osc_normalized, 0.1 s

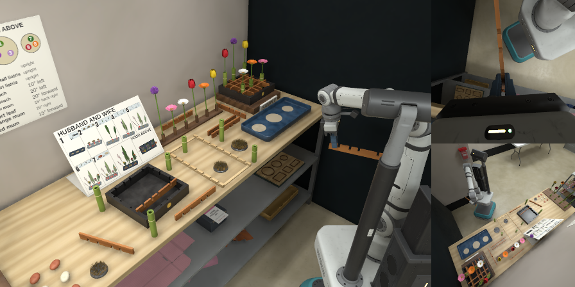R 374 130 180, -9 -23 -97, -92 39 0, 7. Base. Camera -799 582 1034, 81 3 -58, 2 -100 -2

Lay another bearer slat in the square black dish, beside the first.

[0.000, 0.000, 0.000, 0.000, 0.000, 0.000, 1.00, -0.003, -0.012, 0.093]
